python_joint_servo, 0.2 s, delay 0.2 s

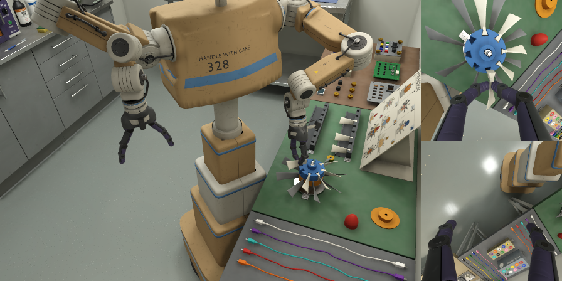R joints -15 131 20 133 -60 28 64, 272 -386 1167, 0 0 -100, 0 100 0, 126, tips 0 -74 146, 0 74 147. L joints 81 13 -114 113 -70 -32 3, 321 129 925, 24 -3 -97, 96 -10 24, 0, tips 0 6 145, 0 -9 146. Torso joints 640. Base. Camera 1055 -497 1809, -72 28 -63, 42 90 -8
right.servo_j([-0.261, 2.293, 0.346, 2.323, -1.055, 0.484, 1.109])
right.gripper.move(0.126)
right.move_thumb(0.000, -0.074, 0.146)
right.move_index(0.000, 0.074, 0.147)
left.servo_j([1.415, 0.225, -1.984, 1.972, -1.214, -0.565, 0.046])
left.gripper.move(0.000)
left.move_thumb(0.000, 0.006, 0.145)
left.move_index(0.000, -0.009, 0.146)
torso.move(0.640)
base.move(0.000, 0.000, 0.000)

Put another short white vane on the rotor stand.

right.servo_j([-0.261, 2.292, 0.345, 2.322, -1.056, 0.484, 1.106])
left.servo_j([1.355, 0.209, -2.002, 1.887, -1.157, -0.600, -0.016])
left.move_thumb(0.000, -0.017, 0.131)
left.move_index(0.000, 0.025, 0.124)
